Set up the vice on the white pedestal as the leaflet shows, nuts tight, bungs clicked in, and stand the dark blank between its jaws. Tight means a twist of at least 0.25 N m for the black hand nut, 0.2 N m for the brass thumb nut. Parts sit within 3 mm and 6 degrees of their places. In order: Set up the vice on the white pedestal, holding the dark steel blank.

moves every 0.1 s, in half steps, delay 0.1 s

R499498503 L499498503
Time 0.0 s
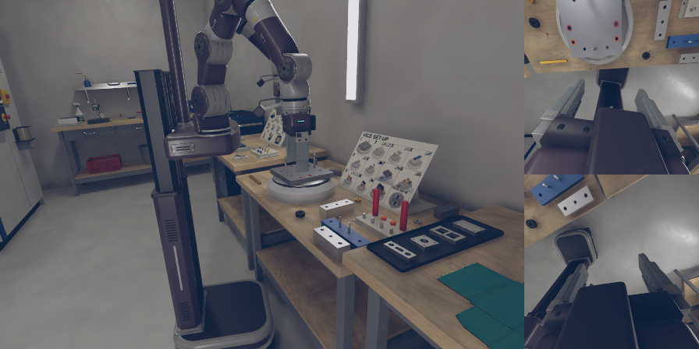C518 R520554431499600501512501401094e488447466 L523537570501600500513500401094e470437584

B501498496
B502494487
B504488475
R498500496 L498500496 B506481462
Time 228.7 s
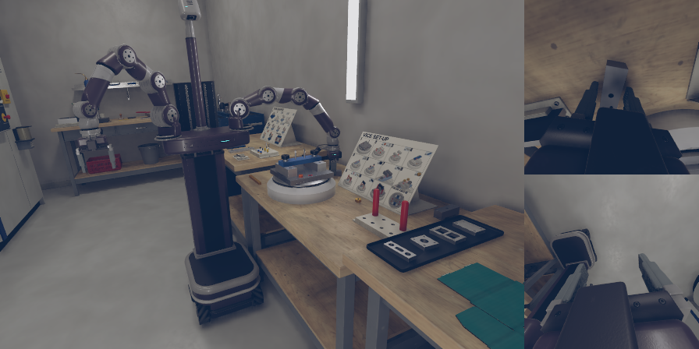C518 R336575533500600501407501464094e362468573 L597631649500600500495500400048e549522646

hold
L498498501500500500460
L498498501500500500460
L497498499500500500469
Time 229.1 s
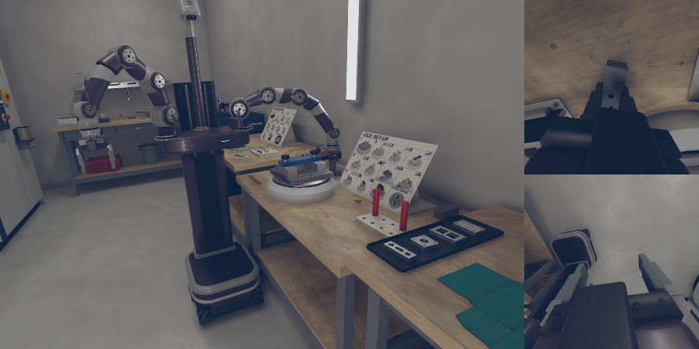C518 R336575533500600501407501464094e362468573 L596631649500600500495500400032e550523646

hold
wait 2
L497476497
L493450494500502500500
L488426487499510498500
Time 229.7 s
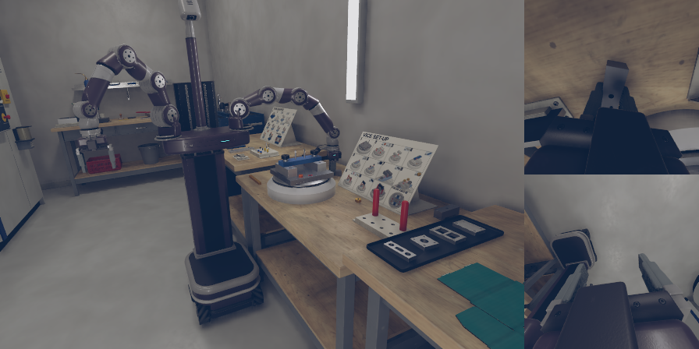C518 R336575533500600501407501464094e362468573 L596630649500600500495500400032e549522645

L475414476499518498500
L466408464500524500500
L460406456501528502500
L458404457500530500500
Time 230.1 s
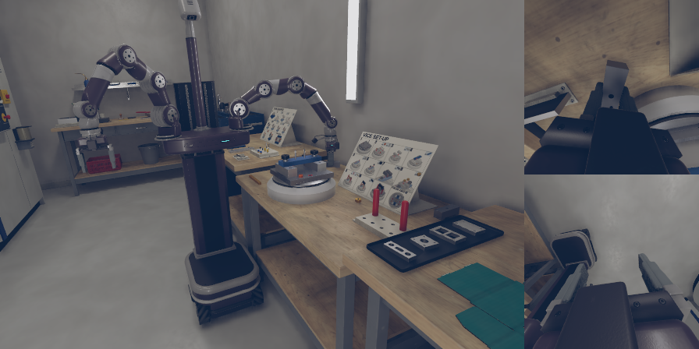C518 R336575533500600501407500464094e362468573 L591614644501600500484500401032e545505642

L461402458500530500500
L461400458500530500500
L462402460500528500500
L456406456498528501500
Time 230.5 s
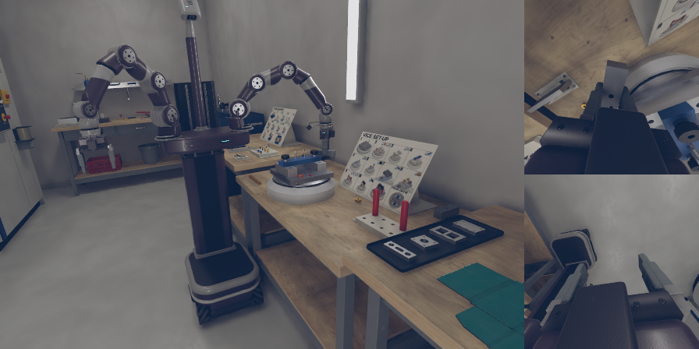C518 R336575533500600501407500464094e362468573 L583595634501600500462500407032e535487637

L453412450498530501500
L451432449501534502500
L451454449501536502500
L453472448500538500500
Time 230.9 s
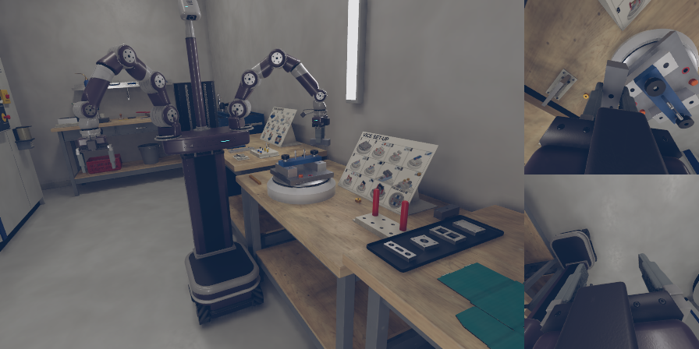C518 R336575533500600501407500464094e362468573 L573579624500600500443500418032e523474632

L451482449500538500500
L449490445500538500500
L447496446498536501500
L447498446498536501500
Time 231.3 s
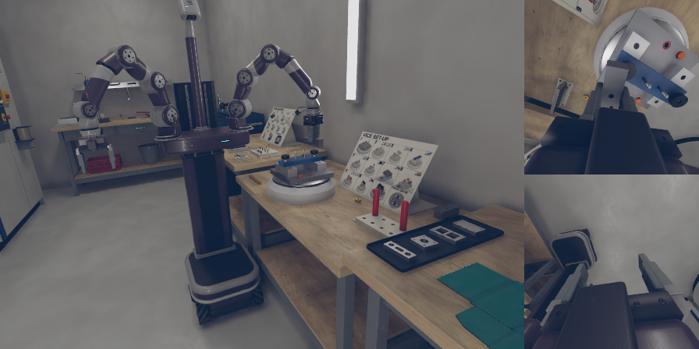C518 R336575532500600501407500464094e362468573 L563576613500600501422501437032e515470627

L451498449500536500500
L460496456500530500500
L471496471498522501500
L485496485
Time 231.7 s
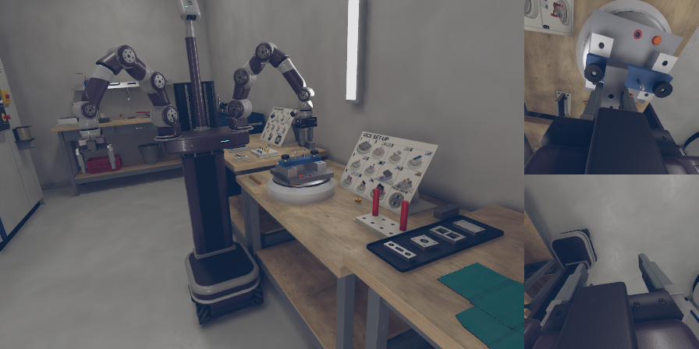C518 R336575532500600501407501464094e362468573 L553577602500600501409501458032e510469622

hold
hold
hold
hold
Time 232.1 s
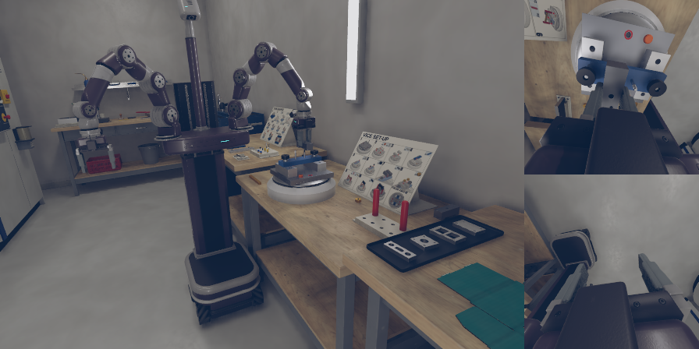C518 R336575532500600501407501464094e362468573 L551577600500600500407500462032e510469621

L498496501
L498502501501502497500
L499506503
L499506503500500500500
L499504503
